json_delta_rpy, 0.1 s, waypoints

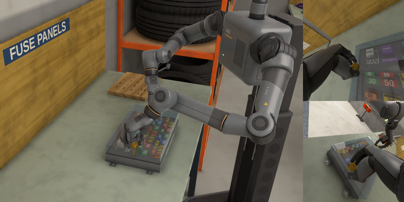R 417 -124 101, 1 -1 -100, 10 99 -1, 34, tips 16 21 123, 26 72 125, 6 72 125, -13 40 67. L 589 155 104, -1 1 -100, -100 3 1, 26, tips 17 -25 124, 25 -67 125, 6 -68 125, -13 -40 66. Base. Camera 884 1236 872, -28 -84 -46, -96 28 5

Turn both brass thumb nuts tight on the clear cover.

{"right": {"position": {"x": 0.7, "y": 1.3, "z": 1.5}, "rotation": {"roll": 0.5, "pitch": 0.3, "yaw": 38.1}, "grip": 0.28, "thumb": {"thumb_x": 0.0, "thumb_y": 4.0, "thumb_z": 0.0}, "index": {"index_x": 0.0, "index_y": -4.0, "index_z": 0.0}, "middle": {"middle_x": 0.0, "middle_y": -5.0, "middle_z": 0.0}, "ring": {"ring_x": 0.0, "ring_y": 0.0, "ring_z": 0.1}}, "left": {"position": {"x": 1.3, "y": -0.2, "z": -0.4}, "rotation": {"roll": 0.4, "pitch": -0.6, "yaw": 30.5}, "grip": 0.10, "thumb": {"thumb_x": 0.2, "thumb_y": -0.9, "thumb_z": -1.1}, "index": {"index_x": -0.1, "index_y": 2.2, "index_z": -0.7}, "middle": {"middle_x": 0.0, "middle_y": 6.1, "middle_z": 0.0}, "ring": {"ring_x": -0.1, "ring_y": 0.0, "ring_z": 0.1}}, "base": {"forward": -0.2, "left": 0.0, "turn_left": 0.0}}
